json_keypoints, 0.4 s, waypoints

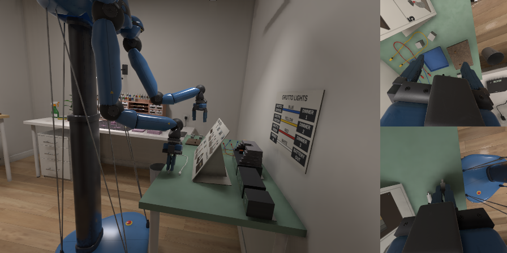R 352 -164 37, -9 -34 -94, -96 27 0, 10. L 562 290 224, 6 -1 -100, -65 76 -4, 94. Base. Camera 331 -978 422, 13 97 -20, 99 -11 8
{"right": {"points": [362.8, -123.1, 149.5, 366.2, -167.7, 37.1, 336.9, -159.6, 37.1]}, "left": {"points": [555.4, 291.0, 343.9, 525.5, 333.8, 221.7, 599.2, 246.9, 226.5]}, "base": [0.0, 0.0, 0.000]}

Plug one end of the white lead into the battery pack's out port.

{"right": {"points": [389.5, -193.5, 171.0, 388.2, -237.1, 58.7, 368.8, -231.7, 58.7]}, "left": {"points": [555.5, 290.9, 343.9, 525.6, 333.7, 221.7, 599.3, 246.8, 226.4]}, "base": [0.2, -0.1, 0.000]}
